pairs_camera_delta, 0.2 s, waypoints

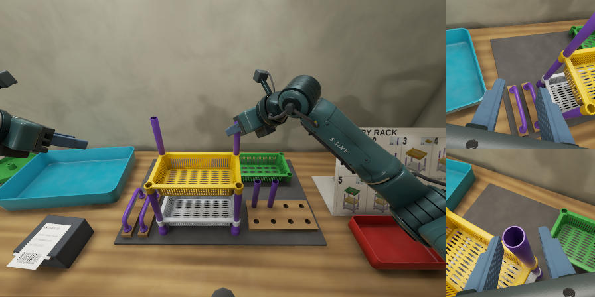R 39 -55 524, -48 19 86, 77 -37 52, 42. L -343 -16 434, 31 15 94, 91 25 -34, 37. Base. Head 0 36. Camera 1352, 0 -81 -59

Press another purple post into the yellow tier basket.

R: position x=+3 y=-8 z=-11 | L: position x=+0 y=+0 z=+0 | base forward=+0 left=+0 turn_left=+0.0 | head pan=+0.1 tilt=+0.0
